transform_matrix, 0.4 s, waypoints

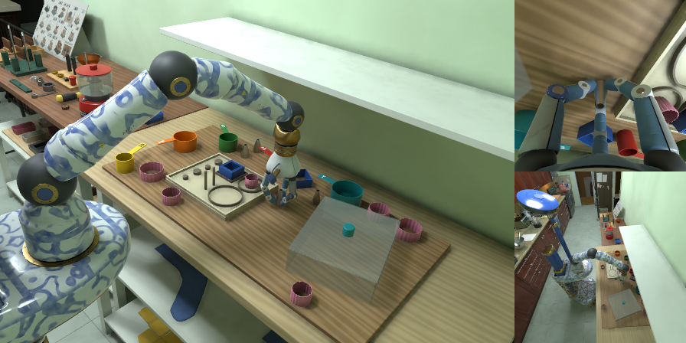R 575 -214 898, 0 0 -100, 18 98 0, 17, tips 0 -16 146, 15 8 146, -14 8 146. Base. Camera -218 -804 1585, 65 55 -52, 68 -73 6
matrix: -0.984 0.177 -0.002 0.575 0.177 0.984 0.004 -0.214 0.003 0.003 -1.000 0.898; gripper: 0.017; thumb: 0.000 -0.016 0.146; index: 0.015 0.008 0.146; middle: -0.014 0.008 0.146
base: 0.000 0.000 0.000

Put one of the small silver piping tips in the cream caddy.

matrix: -1.000 0.024 0.002 0.515 0.024 1.000 0.000 -0.085 -0.002 0.000 -1.000 0.975; gripper: 0.002; thumb: 0.000 -0.008 0.143; index: 0.004 0.002 0.141; middle: -0.004 0.002 0.141
